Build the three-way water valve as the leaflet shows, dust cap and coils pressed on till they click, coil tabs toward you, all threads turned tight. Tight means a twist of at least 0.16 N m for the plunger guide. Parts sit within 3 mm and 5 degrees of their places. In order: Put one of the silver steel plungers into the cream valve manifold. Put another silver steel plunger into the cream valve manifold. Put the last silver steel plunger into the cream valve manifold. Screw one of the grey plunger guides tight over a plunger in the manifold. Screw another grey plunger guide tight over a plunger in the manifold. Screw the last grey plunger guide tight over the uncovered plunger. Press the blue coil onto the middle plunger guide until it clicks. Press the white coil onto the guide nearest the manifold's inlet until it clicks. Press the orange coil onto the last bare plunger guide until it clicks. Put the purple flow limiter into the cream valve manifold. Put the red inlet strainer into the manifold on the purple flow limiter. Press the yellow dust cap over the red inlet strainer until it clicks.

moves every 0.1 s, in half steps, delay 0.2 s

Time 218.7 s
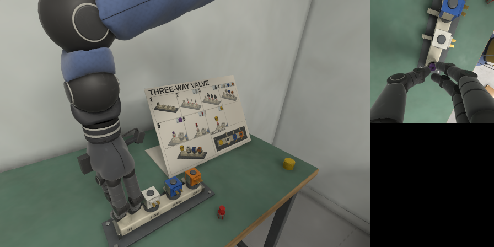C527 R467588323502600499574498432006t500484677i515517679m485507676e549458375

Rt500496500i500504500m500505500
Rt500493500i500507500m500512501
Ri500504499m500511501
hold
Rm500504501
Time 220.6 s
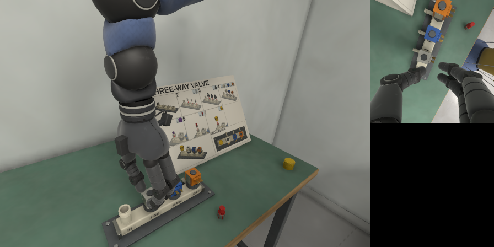C527 R489578326503600500581497442027t500475676i515524678m485524678e567449384

R606520512501480494500e570510535
R603526513500482496500e566514528
R593530510500484496500
R568532507500488496500
R543532503500492496500
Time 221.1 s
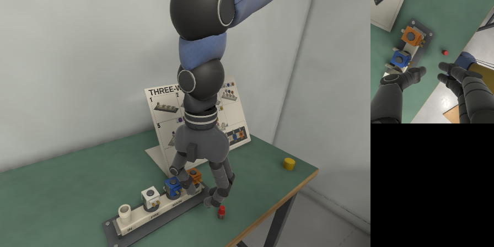C527 R518585329506600501590495457027t500475676i515524678m485524678e585452392

R520528501
R508520497
R502510496
hold
hold
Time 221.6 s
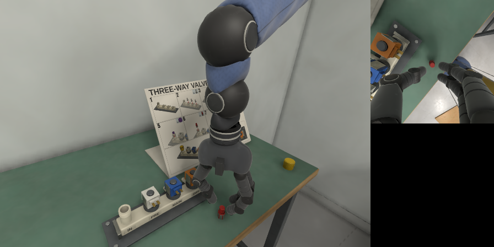C527 R526593330509600501592493462027t500475676i515524678m485524678e587457394

hold
R500510496t500504500i500496500m500495500
R498522495
R500526496t500504500i500496500m500495500
R500524496t500504500i500496500m500495500
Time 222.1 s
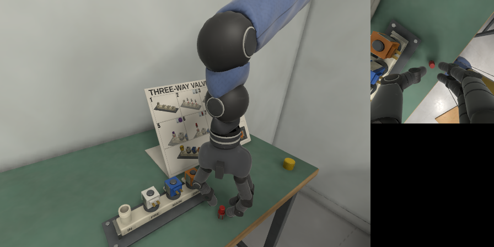C527 R526595330509600502592493462021t500478676i515521678m485521678e586459394

R500514496t500504500i500496500m500495500
R502506496t500504500i500496500m500495500
Rt500504500i500496500m500495500
Rt500504500i500496500m500495500
R499498497t500504500i500495500m500495500
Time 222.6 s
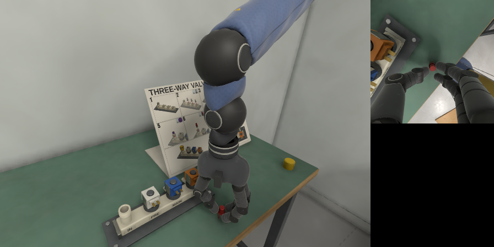C527 R526599330509600502592493462009t500483676i515516678m485514678e585462394

Rt500499500i500501500m500495500
Rt500501499i500498499m500499499
Rt500504498i500496498m500498498
Rt500507498i500494498m500498498
Rt500506498
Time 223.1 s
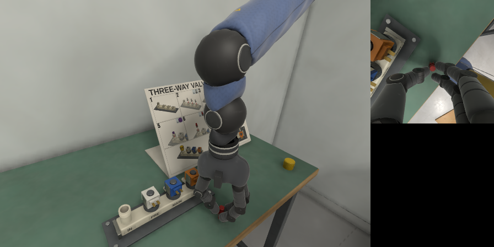C527 R526600330509600502592493462004t500485676i515515678m485508677e585462394

Ri500494498
Ri500493498m500499500
R499494497e505494503
R497480496m500499500e504484500
R489466495e503478499
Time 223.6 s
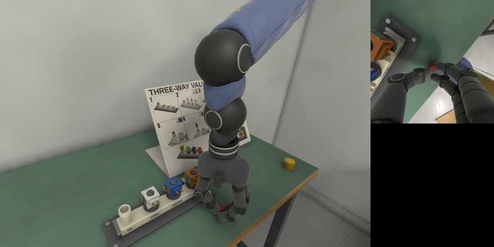C527 R526599330508600501592493462002t500486676i515515678m485506676e585461394

R466454492e489472495
R443448490e468468484
R427452486e456470481
R419454484e448472474
R414454484
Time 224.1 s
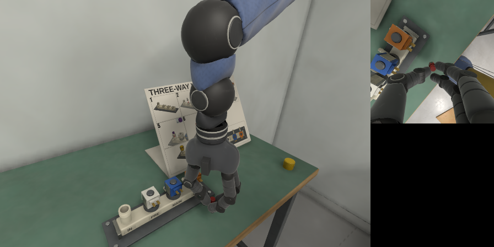C527 R513587328508600501592493462002t500486676i515515678m485506676e578453390

R414458484
R411458485
R410460483
R410466483e443476463
R408472483e436454448
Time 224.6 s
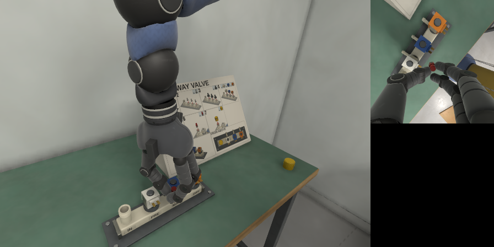C527 R488576325509600501592492462002t500486676i515515678m485506676e562447381

R411484485e434462445
R419498484501500503500e443494458
R443516490
R473530496
R492530498
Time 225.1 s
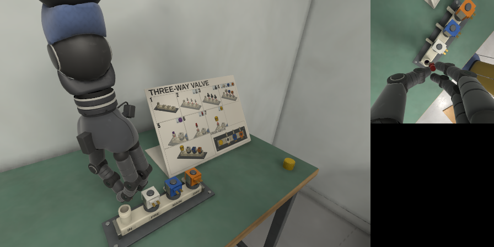C527 R468576322509600502592492462001t500486676i515515678m485506676e545441369

R499518497
R500508496
hold
hold
hold
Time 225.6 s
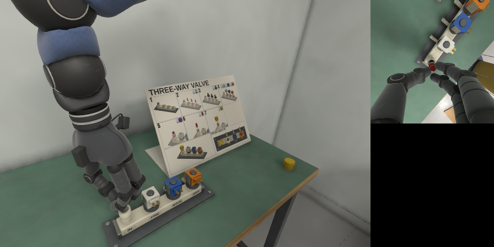C527 R467581322508600502592493462001t500486676i515515678m485506676e543445368

hold
Ri500492497
hold
R502498496
hold
R501498498
hold
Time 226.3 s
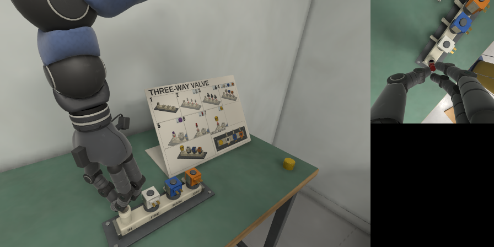C527 R467581322508600502592493462001t500486676i515515678m485506676e544445369

hold
R499498497501500498500
R499502497503500495500
R499508497504500491500
R500510496504500491500
R499508497
R501506498
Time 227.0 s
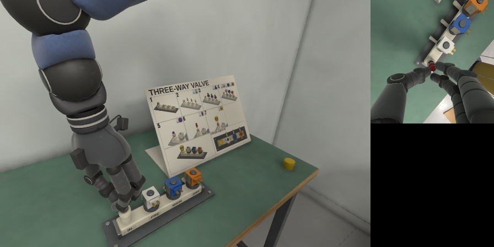C527 R467582322513599503592490462001t500486676i515515678m485506676e539446365

R501506498502500501500
R501508498
R500508496
R500508496
R499508497
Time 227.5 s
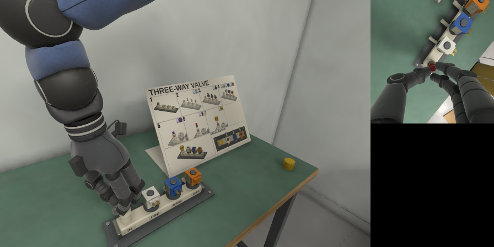C527 R467585322513599504592489461001t500486676i515515678m485506676e538448365

R501506498
R501504498
R502504496
R502504496
R499502497
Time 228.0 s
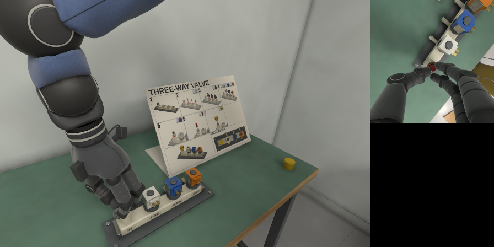C527 R467587322513599505592489461001t500486676i515515678m485506676e538449365

R499500497
hold
hold
Rt500503499i500494498
Rt500501500i500498500
Rt500499500i500501500m500501500
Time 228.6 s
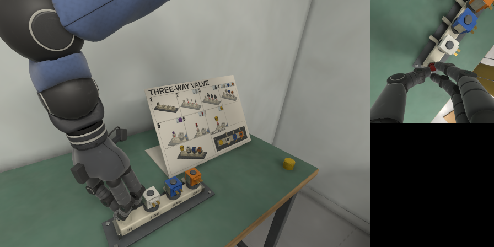C527 R467588322513599505592489461002t500486676i515515678m485506676e538450365

Rt500498500i500502500m500503500
Rt500496499i500503499m500504500
R501494498t500495500i500504500m500506501
R502478496t500487500i500512499m500517501
R504458497t500482501i500517500m500523502
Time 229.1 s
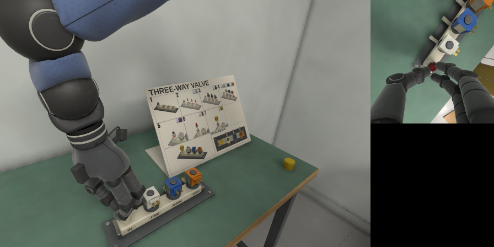C527 R467588322513599505592489461009t500482676i515518678m485510676e538450365

R520440505i500513500m500520501e528460511
R540434518500502500500e549454527
R567448531499502502500e570464543
R589470542499502502500e586480556
R600490547497504501500e592492557
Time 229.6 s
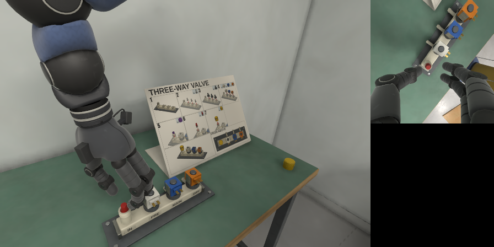C527 R476574326512599505591491461047t500464677i515534678m485533678e549439371

R599500544
R597506543500504500500
R599510544500504500500
R599512544499504502500e602510546
R598512546499504502500e603508540
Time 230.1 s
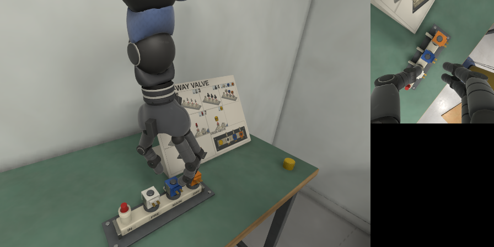C527 R501574338510599503590492458047t500464677i515534678m485534678e576439386

R600514547499504502500e608514538
R600514545499506502500e615516534
R599512544499506502500
R599512544499504502500
R599512544499504502500
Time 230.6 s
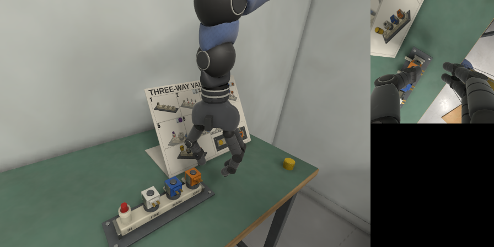C527 R531579352507600501588494454047t500464677i515534678m485534678e607441395

R600512545500504500500e623520512
R600514545500504500500e624520506
R599514544499504502500e634526499
R600514545499504502500e636532491
R600512545500504500500e632534485
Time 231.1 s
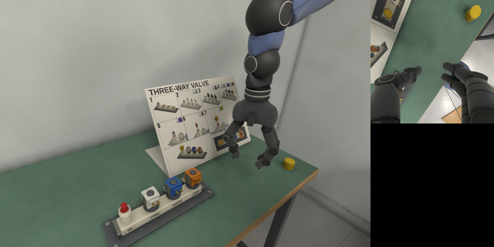C527 R555583364505600500587495451047t500464677i515534678m485534678e643448398

R599514544500504500500e629538479
R597516543500504500500e630540473
R595516542500504500500e626542466
R588518539500504500500e616546464
R570520530e591546469
